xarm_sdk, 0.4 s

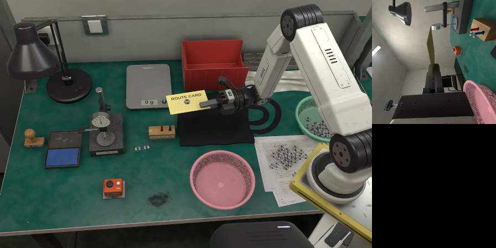R 534 -28 923, 57 82 0, 0 0 -100, 0. Camera 153 566 1806, 35 -46 -81, -76 -64 4
arm.set_servo_cartesian([534.5, -27.7, 922.7, -90.2, 0.0, -34.6])
arm.set_gripper_position(0)

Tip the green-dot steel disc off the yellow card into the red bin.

arm.set_servo_cartesian([530.0, -134.4, 934.4, -89.9, 0.1, -35.5])
arm.set_gripper_position(4)
